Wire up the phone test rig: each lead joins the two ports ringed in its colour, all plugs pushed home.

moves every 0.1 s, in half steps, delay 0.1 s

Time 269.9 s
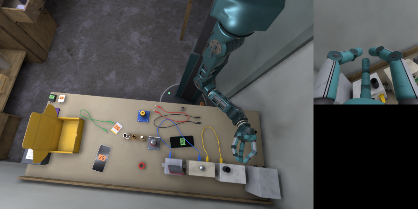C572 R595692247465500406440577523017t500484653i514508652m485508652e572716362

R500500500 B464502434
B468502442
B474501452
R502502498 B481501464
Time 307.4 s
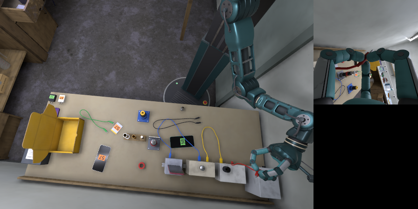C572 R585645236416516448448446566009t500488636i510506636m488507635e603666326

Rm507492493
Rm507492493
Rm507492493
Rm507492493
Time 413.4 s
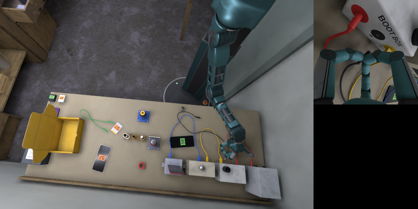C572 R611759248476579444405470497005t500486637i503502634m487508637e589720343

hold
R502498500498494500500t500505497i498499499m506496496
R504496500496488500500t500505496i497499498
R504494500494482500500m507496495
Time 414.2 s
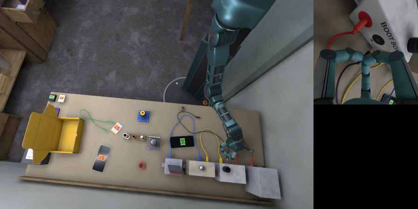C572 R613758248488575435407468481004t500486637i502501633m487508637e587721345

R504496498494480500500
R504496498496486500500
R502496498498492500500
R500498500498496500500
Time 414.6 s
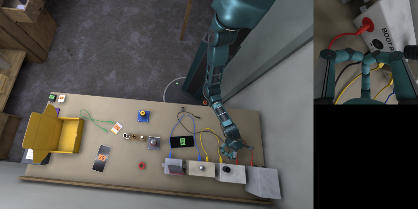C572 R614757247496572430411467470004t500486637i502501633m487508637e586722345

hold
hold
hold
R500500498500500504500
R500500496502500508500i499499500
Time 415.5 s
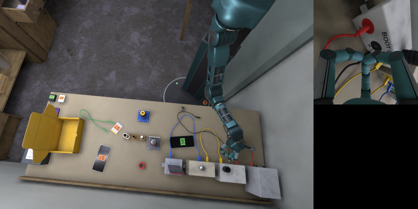C572 R614756246489572431416456468004t500486637i502501633m487507637e588720343

R502500490502498514500
R500500490502500508500
R498500492
R496502496
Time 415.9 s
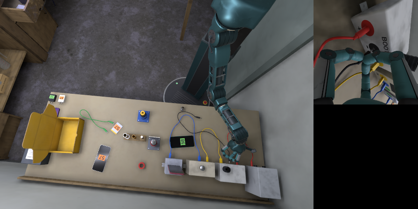C572 R614756244483572432420449467004t500486637i502501633m487507637e590717339

R496502498
R496504498
R498502496
R498500496
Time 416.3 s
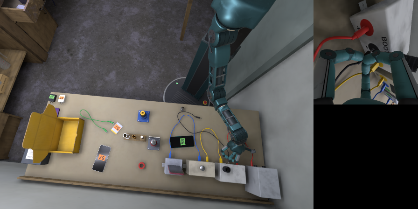C572 R613757243483572432420450467004t500486637i502501633m487507637e590717339

R500496496
R500494496
R500496496
R500498494
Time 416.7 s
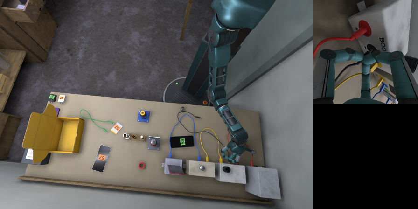C572 R613756242483572432420450467004t500486637i502501633m487507637e590717338

R500500492
R500500492
hold
hold
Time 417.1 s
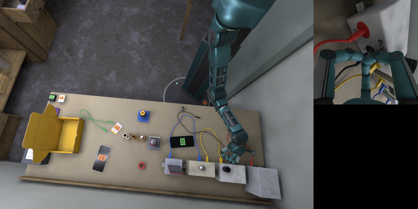C572 R613756241483572432420450467004t500486637i502501633m487507637e591716337

hold
hold
hold
hold
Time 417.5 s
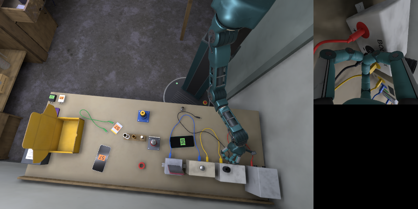C572 R613756241483572432420450467004t500486637i502501633m487507637e591716337

hold
hold
R502498502
R502496504
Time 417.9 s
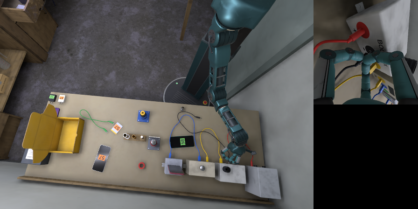C572 R613756241483572432420450467004t500486637i502501633m487507636e591716337

R502498504
hold
hold
Rt500506496m506495495
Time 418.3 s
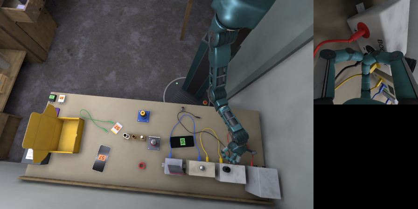C572 R614756242483571432420450467004t500486637i502501633m487507637e591716337

Rm506495495
Rm506495495
Rm506495495
R500498502502500500500m506495495
R500498502504498500500m506495495
R500500500m506495495
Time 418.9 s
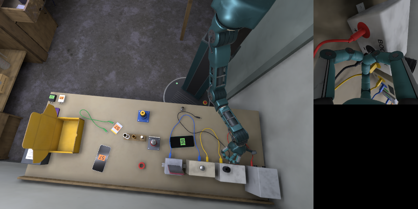C572 R614756242483572433420450467004t500486637i502501633m487507636e591716337

R498502498m506495495
R496502498m506495495
R496502498m506495495
R498502496t500506495m506495495
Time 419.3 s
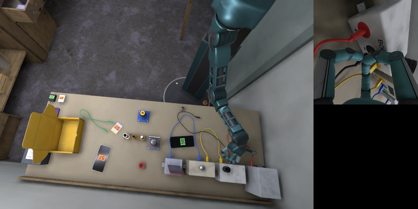C572 R613756241484573433420450465004t500486637i502501633m487507636e591715336

R500500494m506495495
R500498492i500500501m506494495
R500500492m506494495
R500500494m506494495
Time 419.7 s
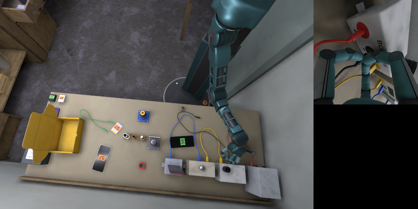C572 R613756240484573433420450465004t500486637i502501633m487507636e591715336

Rt500507495m506494495
Ri499499499m507493494
Rt500508494m508493494
Rt500510493i496498497m510492492
R500500498498500500500t500511492i495497496m512491490
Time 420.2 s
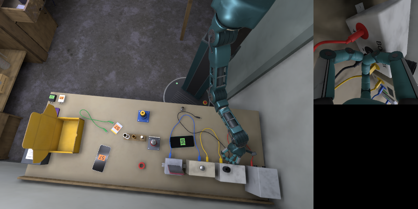C572 R613756240484573433420450465004t500486637i501501633m487507636e591715335

R500500498492500500500m512490490
R500500500484498501500t500512491m512490489
R500500500478496501500m512490490
R500500500478494501500m512490490
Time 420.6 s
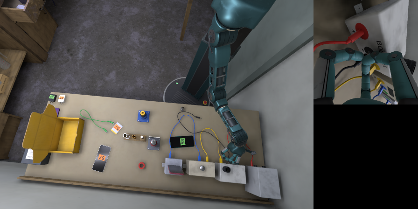C572 R613756240484569429421448468003t500486637i500500632m487507636e590717338

R498500502480496501500t500509494i498499498m509492494
R498500500486498500500m509492493
R500500500492498500500t500508495i500500499m507494495
Rt500507495i501501500m506495495
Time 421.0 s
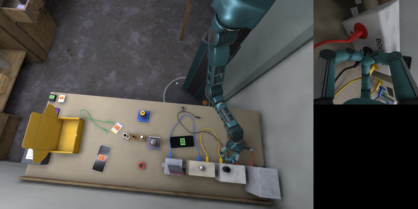C572 R613756240486558420422444473003t500486637i500500632m487507636e589721344

R500500498498500500500t500508494i500500499m507494494
Rt500507495i501500500m506495495
Ri499499500m507494495
Rt500509494i498499499m508493494
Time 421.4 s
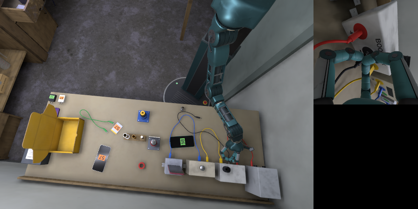C572 R613755240486556418422443474003t500486637i501500632m487507636e589721345

Rt500510493i497498497m509492493
Rt500512491i494496494m512490490
R498500496t500514489i491495492m515488487
R498498492i492495492m515488486
R498498488t500516488i493496494m516487486
R498502488t500512492i497498499m514492490
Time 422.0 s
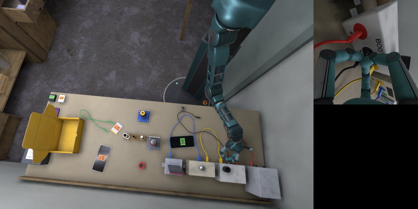C572 R613755240486556418422443474003t500488636i496498628m489506635e589721345

Rt500513491i495497498m515491488
Rt500505500i508504509m504498501
Rt500505500
Rt500506499m505497500
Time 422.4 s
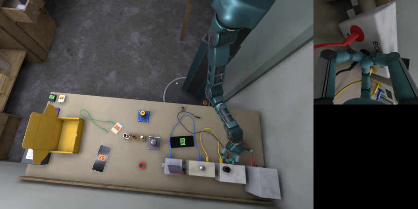C572 R613755238486556418422443474003t500488637i497498629m489506637e589720344

Rt500508498m507496498
Rt500506495i503502504m506497495
Rt500511491i497498499m513492489
Rt500516487i492495494m519489483
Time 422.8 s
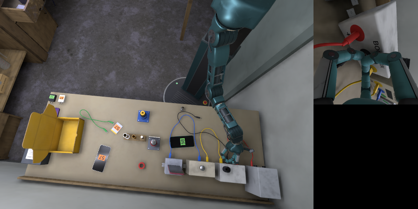C572 R613755238486556419422443474001t500488640i499499631m489506640e589720344

R502498502502502498500i493496495m518490484
R502498506502504498500t500513490i496498498m515491487
Rt500510493i500500503m511494491
Rt500505496i505503508m505497496
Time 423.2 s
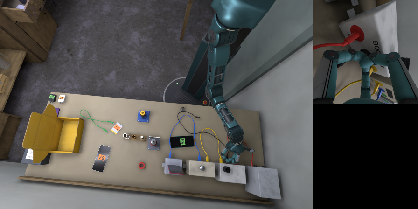C572 R613755239485557419421444475000t500490639i496498627m491505639e589720344

hold
R500500502502502498500i505503507
R500498506504504498500
R502498514506510494500t500504496i507504507m504497496
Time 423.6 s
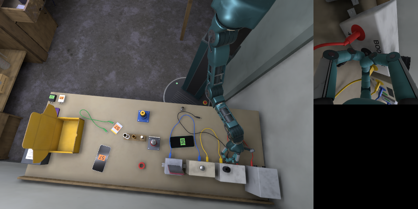C572 R613755239485558420420445475001t500489640i497498629m490506639e589720344

R503498524510516490500t500498497i513507508m499500497
R503500528514520488500t500493497i519511508m494503497
R503504530515524483500t500492498i519511507m493504497
R503508528517526483500t500494499
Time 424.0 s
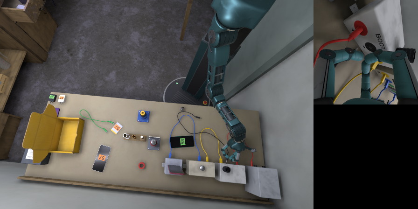C572 R614755244480565427414453481012t500484637i509505635m487508637e590721345

R501510526517526483500
R501508522514524486500
R501508518512518488500
R498506514510514490500
